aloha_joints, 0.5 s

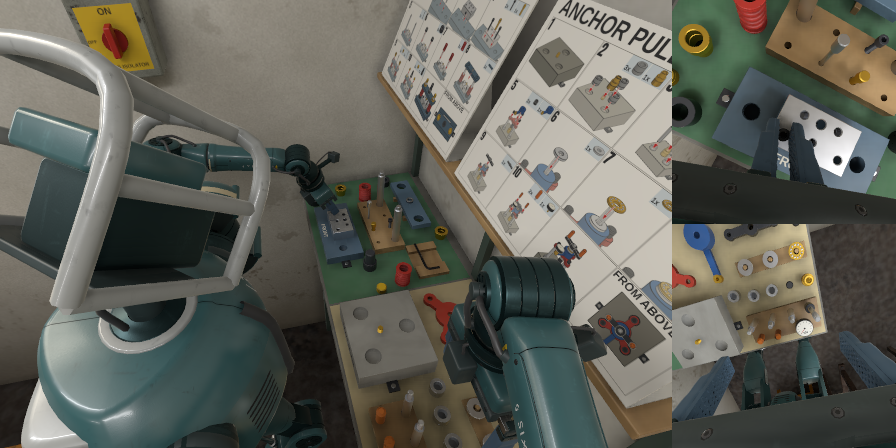R joints 116 33 -89 107 -65 98 -104, 382 -98 1122, 0 0 -100, 0 -100 0, 110. L joints 101 119 -112 120 -111 59 24, 300 537 894, 40 13 -91, 30 -95 0, 12. Torso joints 386. Base. Camera 202 -268 1605, 9 72 -69, 99 -16 -3
[1.765, 2.075, -1.962, 2.101, -1.940, 1.029, 0.422, 0.11, 2.024, 0.572, -1.551, 1.865, -1.127, 1.707, -1.812, 1.00, 0.386, 0.000, 0.000, 0.000]

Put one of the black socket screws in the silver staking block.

[1.763, 2.076, -1.959, 2.105, -1.941, 1.031, 0.424, 0.25, 2.024, 0.572, -1.551, 1.864, -1.126, 1.708, -1.813, 1.00, 0.386, 0.000, 0.000, 0.000]
